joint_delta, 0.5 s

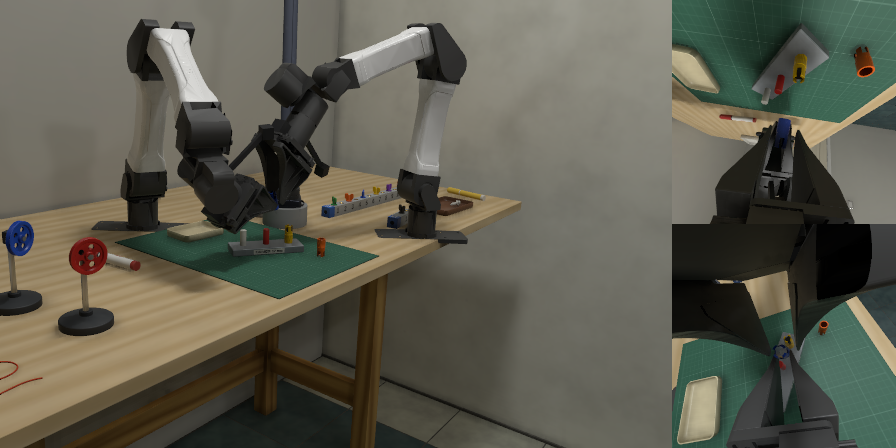R joints 29 19 110 68 43 70, 226 -33 901, -52 55 -65, 74 68 -2, 15. L joints 68 -7 119 30 102 17, 215 -18 912, 42 -47 -77, 73 68 -2, 31. Camera 1384 -18 1186, -96 9 -27, 8 100 5

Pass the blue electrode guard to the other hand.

R500500500500500500498 L500503500493500500500
